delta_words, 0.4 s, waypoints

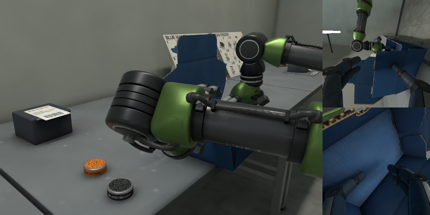R 181 283 698, -52 83 -20, -77 -56 -32, 47, tips 0 -31 145, 12 33 146, -12 33 147. L 101 175 516, 57 0 82, 0 100 0, 71, tips 0 45 145, 12 -43 147, -12 -43 147. Base. Camera 317, 0 30 95, 100 -1 0

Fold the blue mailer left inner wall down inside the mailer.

R right 3 down 14 tipaway 0 open 36t500465499i500500500m500500500 L right 25 down 9 away 39 tipaway 6 cw 1 tipright 4 close 1t500498500m500500500 B500500500
